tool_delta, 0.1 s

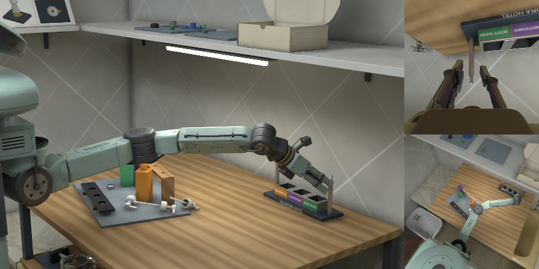R 352 586 1732, 74 62 27, -35 0 94, 36. Base. Camera 704, 0 24 97, 100 0 0

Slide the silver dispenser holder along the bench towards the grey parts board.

R500500502500500500500 B500500500
